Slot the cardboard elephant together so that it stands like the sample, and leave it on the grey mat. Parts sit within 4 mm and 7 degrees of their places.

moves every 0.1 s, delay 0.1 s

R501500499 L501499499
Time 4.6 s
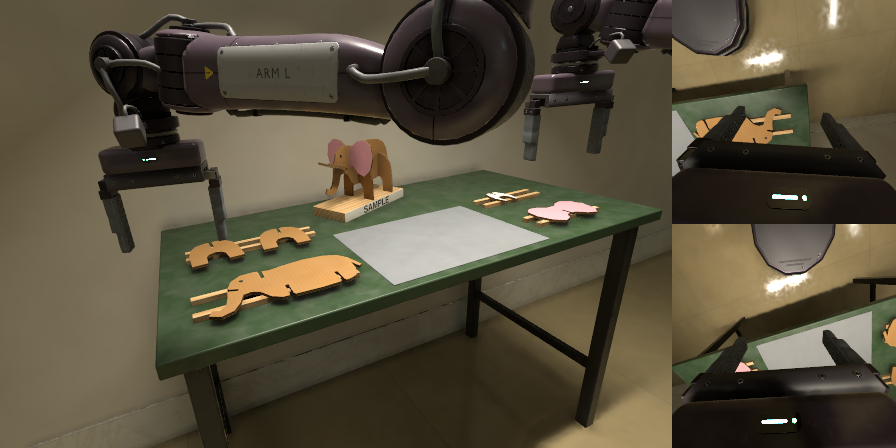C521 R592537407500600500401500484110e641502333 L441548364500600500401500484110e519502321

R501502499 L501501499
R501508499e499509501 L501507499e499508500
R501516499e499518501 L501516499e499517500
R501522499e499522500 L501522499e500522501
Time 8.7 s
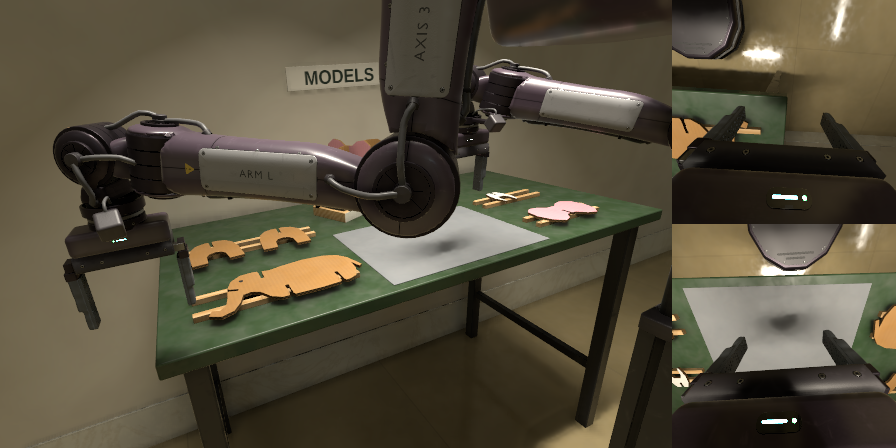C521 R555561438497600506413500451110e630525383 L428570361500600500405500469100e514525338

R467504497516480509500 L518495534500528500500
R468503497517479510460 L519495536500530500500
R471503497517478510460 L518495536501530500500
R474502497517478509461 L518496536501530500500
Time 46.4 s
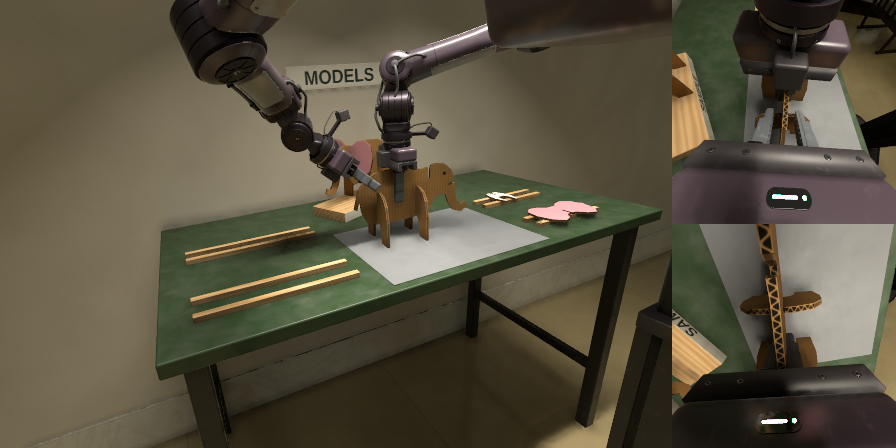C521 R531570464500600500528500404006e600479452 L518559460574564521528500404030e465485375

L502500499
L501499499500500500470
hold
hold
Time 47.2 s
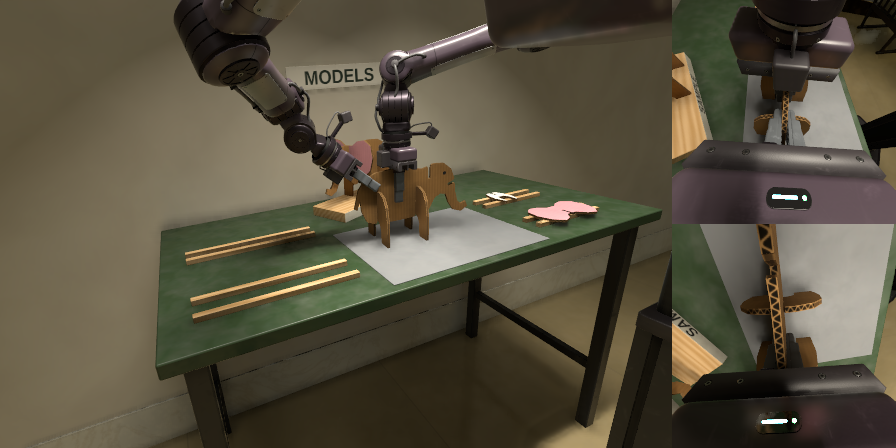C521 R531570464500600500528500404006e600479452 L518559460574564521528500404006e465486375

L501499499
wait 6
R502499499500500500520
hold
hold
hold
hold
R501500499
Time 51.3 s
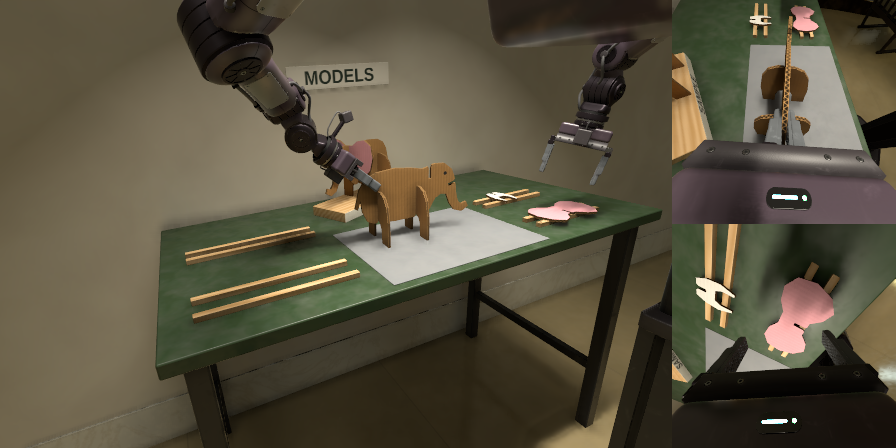C521 R648573484484599501581514443108e683458430 L518559461574564521528500404006e465485375

R515525499499496487500
R507513499500498493500
R502504499500499497500
hold
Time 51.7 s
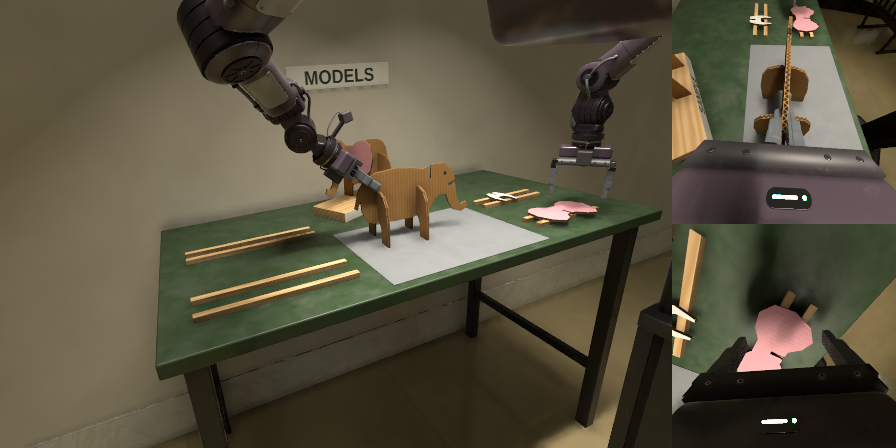C521 R654582485499600500585501447108e678462434 L518559461574564521528500404006e465485375

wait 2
R499499499
R499499499
R497499499
hold
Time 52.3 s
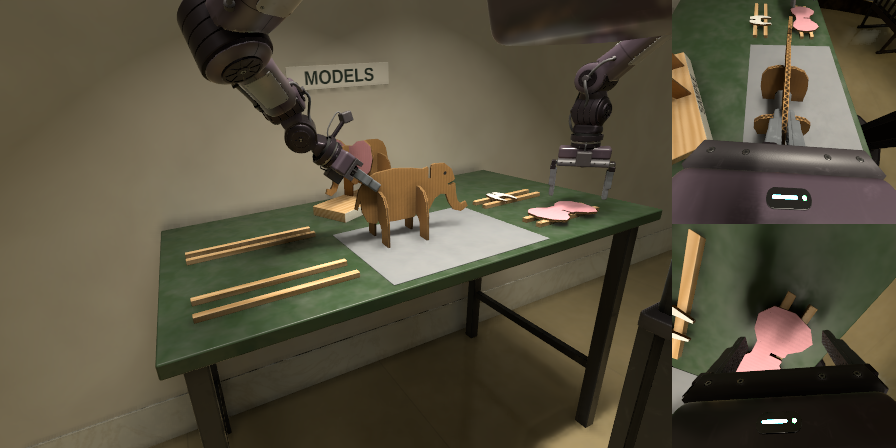C521 R654582485500600500585500447108e678462435 L518559461574564521528500404006e465485375

hold
hold
R500501499
R499505499
R499509498500500499500
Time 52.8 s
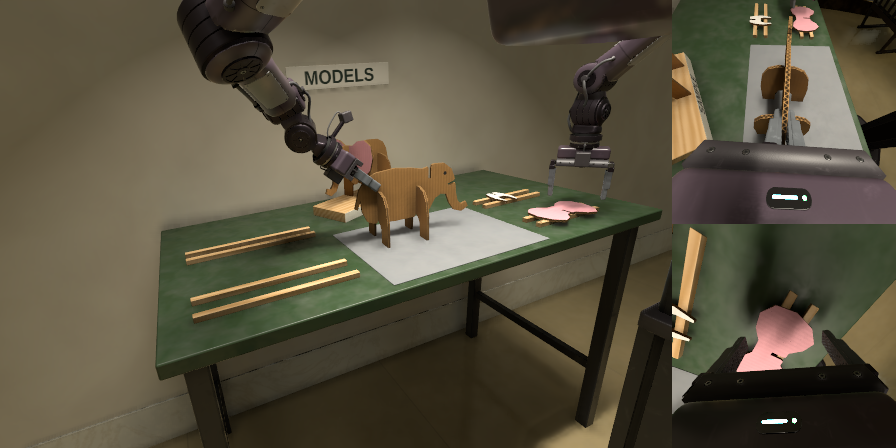C521 R653583485500600500585500447108e678463435 L518559461574564521528500404006e465485375

R499512498
R499512499
R500510499
R500507498
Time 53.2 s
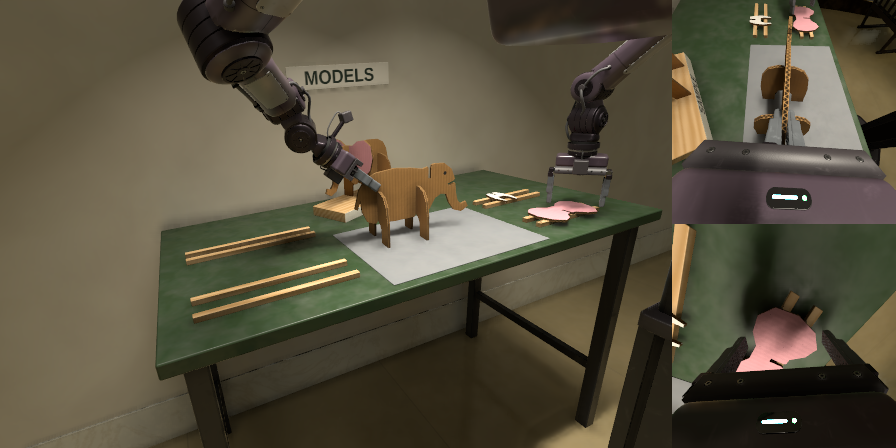C521 R653588485500600500585499447108e675466437 L518559461574564521528500404006e465485375

R500504498501500500471
R500501499
hold
hold
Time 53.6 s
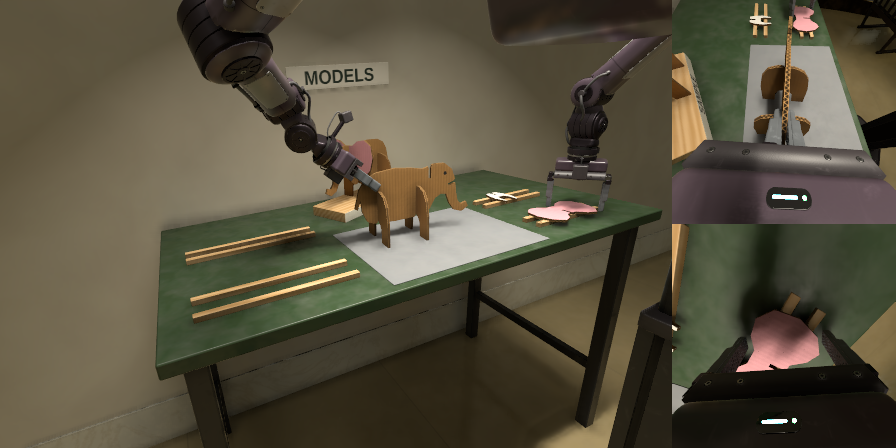C521 R653590485500600500585500447101e675466437 L518559461574564521528500404006e465485375

hold
hold
R499498499
R499494499
R498488499500500501500
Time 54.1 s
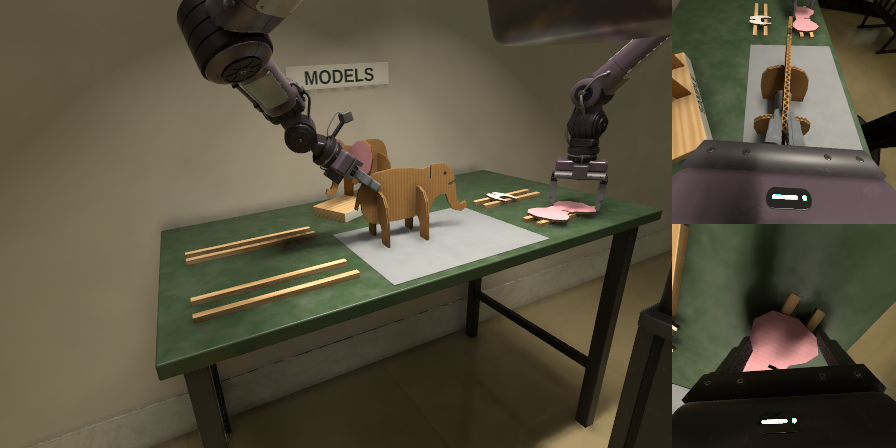C521 R653590485500600500585500447093e675466437 L518559461574564521528500404006e465485375

R494477499502497505500
R488466500505493509500
R478458501508489514500
R467454501510486519500
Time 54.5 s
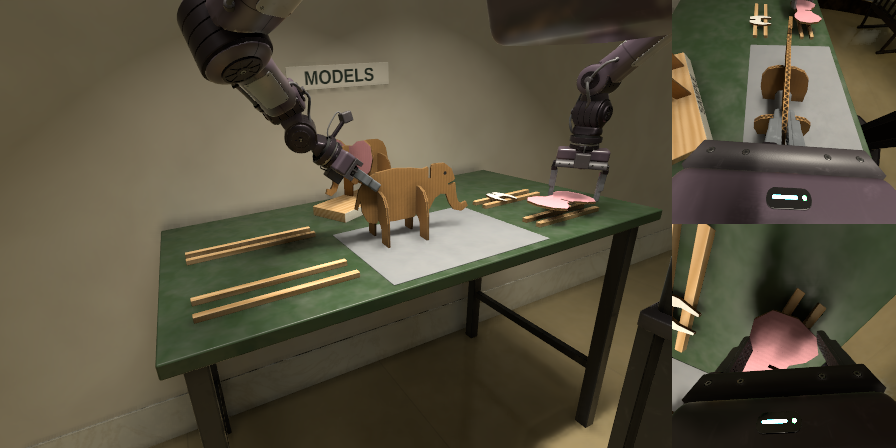C521 R649578485490599505588511453093e683458429 L518559461574564521528500404006e465485375

R457456501511484522500
R449459502511483522500
R444463502511483522500
R442467502511484523500
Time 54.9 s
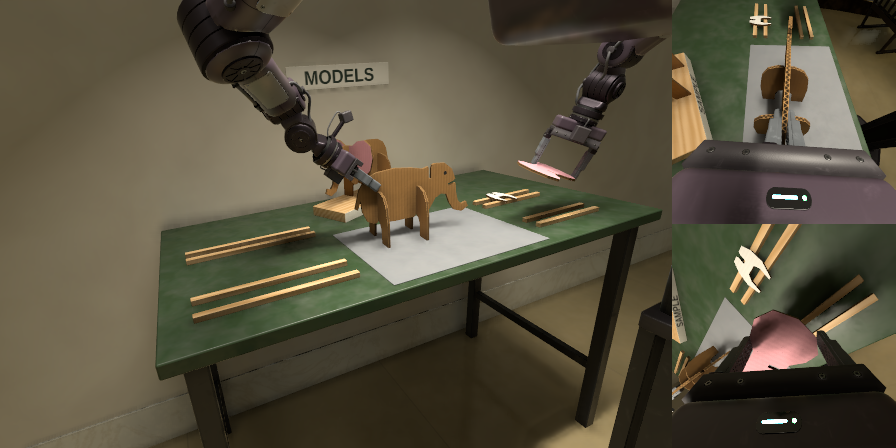C521 R630560486457589513587545480093e688453422 L518559460574564521528500404006e465485375

R442471501511484523500
R441473500512483522500
R439474499512484522500
R439476498511484522500
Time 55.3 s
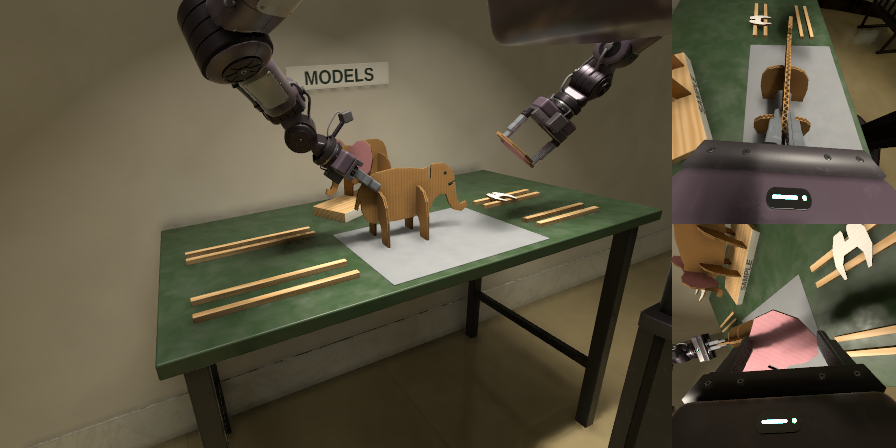C521 R604547486426567510567573510093e686455425 L518559461574564521528500404006e465485375

R440478498511484522500
R439480498512484522500e477521529
R439483497512484522500
R440485498512484522500
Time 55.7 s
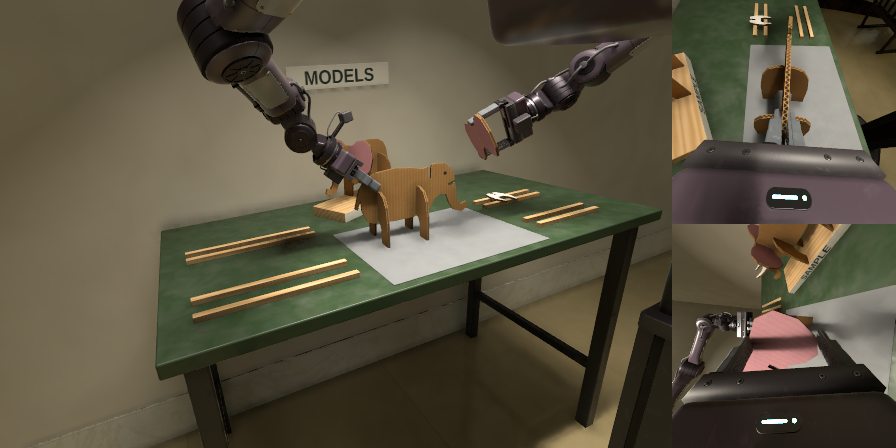C521 R577538484407537497533587536093e677464436 L518559461574564521528500404006e465485375

R443493497511484521500
R448499497510485520500
R460506496508489516500
R472510496506492512500
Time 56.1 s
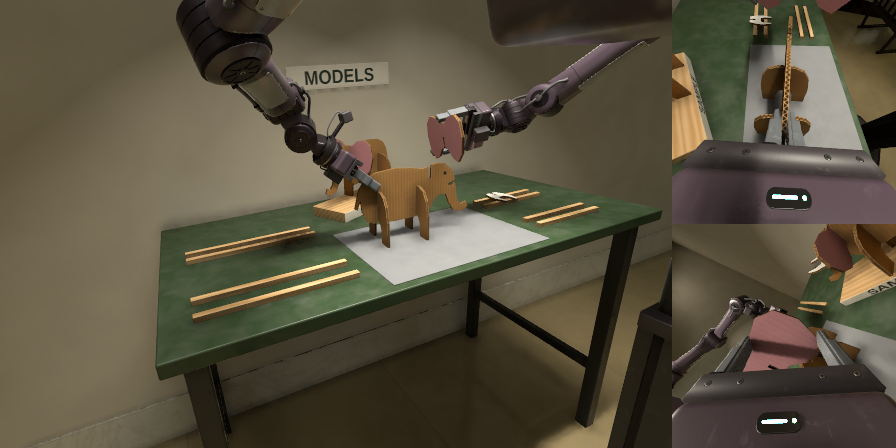C521 R553536483403508478495585552093e658480445 L518559461574564521528500404006e465485375

R486510497503496506500
R496507498501499502500
R501503499
hold
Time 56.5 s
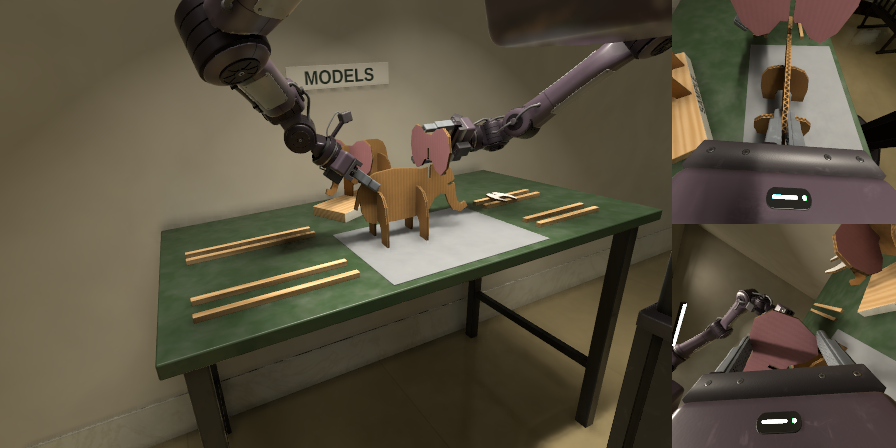C521 R547540482404500472484582555093e651486445 L518559461574564521528500404006e465485375

hold
hold
R499500499
R499501499
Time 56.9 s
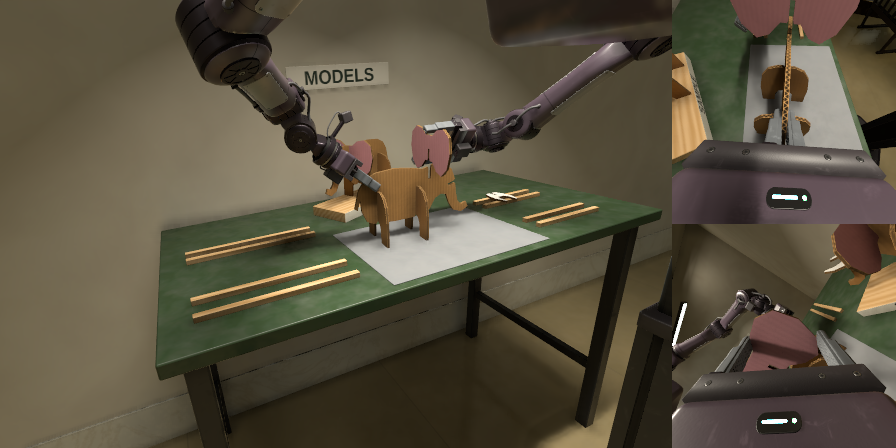C521 R547541482404500473485582555093e651486445 L518559461574564521528500404006e465485375

R500504498
R500506498500500499500
R500509498
R500512499
